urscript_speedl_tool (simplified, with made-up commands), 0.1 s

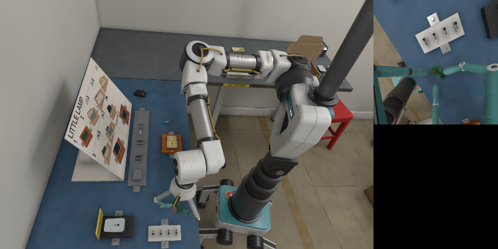R 70 853 353, 0 100 0, -62 0 78, 40, tips 0 -27 168, 23 13 168, -23 13 168. Base. Camera 864, 9 74 66, 99 -12 0

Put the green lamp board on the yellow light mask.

speedl(in_tool([-0.004, -0.001, 0.051, 0.00, 0.00, 0.00]), a=5)
rq_move(196)
set_thumb([0.000, 0.000, 0.000])
set_index([0.000, 0.000, 0.000])
set_middle([0.000, 0.000, 0.000])
set_base([0.000, 0.000, 0.00])
